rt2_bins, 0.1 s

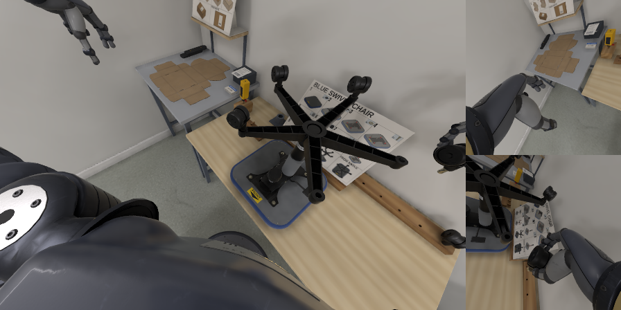R 497 -399 427, 1 0 -100, 87 49 0, 46, tips 15 14 124, 25 75 126, 7 75 126, -10 43 56, -22 42 51. L 429 528 532, 0 0 -100, -91 -42 0, 78, tips 15 0 124, 24 -93 126, 6 -93 125, -10 -40 66, -21 -39 59. Base. Head 21 57. Camera 116 25 729, 51 20 -84, 36 -93 0

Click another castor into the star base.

0 124 143 135 127 128 139 172 128 128 128 128 128 128 128 128 128 128 128 128 128 128 128 128 128 128 128 128 128 48 128 128 128 128 128 128 128 128 128 128 128 128 128 128 128 128 128 128 128 128
